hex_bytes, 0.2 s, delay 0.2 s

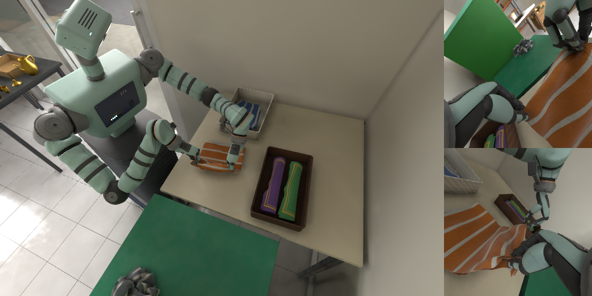R -159 708 486, 5 100 -1, 95 -5 -30, 0, tips 14 33 104, 18 43 106, 3 39 105. L -5 711 448, 0 100 -3, 30 3 95, 0, tips 13 -31 106, 17 -43 106, 5 -43 107. Base. Camera 838, -5 79 61, 100 7 0

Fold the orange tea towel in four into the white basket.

8BE84F6C37987F2797FFF8008008008008008008008008007CF8ED6BB81278979EFFF800800800800800800800800800800800800
